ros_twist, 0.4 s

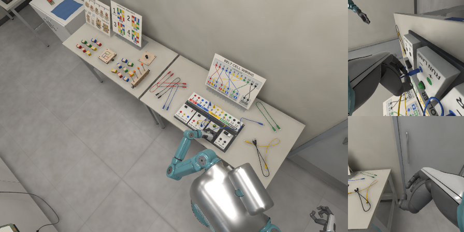R 380 -321 1059, 6 71 -70, 100 -8 0, 9, tips 17 30 106, 18 64 108, 6 44 74. L 286 415 901, 81 25 -53, -29 96 0, 0, tips 17 -36 106, 18 -57 109, 6 -43 74. Base. Camera -99 71 2387, 13 39 -91, 80 -58 -13

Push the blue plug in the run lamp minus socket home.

right_twist: {linear: {x: 0.000, y: 0.000, z: 0.000}, angular: {x: 0.00, y: 0.00, z: 0.00}}
right_gripper: {position: 0.009}
right_thumb: {thumb_x: 0.000, thumb_y: 0.000, thumb_z: 0.000}
right_index: {index_x: 0.000, index_y: 0.000, index_z: 0.000}
right_middle: {middle_x: 0.000, middle_y: 0.000, middle_z: 0.000}
left_twist: {linear: {x: 0.000, y: 0.000, z: 0.000}, angular: {x: 0.00, y: 0.00, z: 0.00}}
left_gripper: {position: 0.000}
left_thumb: {thumb_x: 0.002, thumb_y: -0.007, thumb_z: -0.004}
left_index: {index_x: 0.002, index_y: 0.012, index_z: -0.006}
left_middle: {middle_x: 0.001, middle_y: 0.001, middle_z: -0.004}
cmd_vel: {linear: {x: 0.000, y: 0.000}, angular: {z: 0.000}}
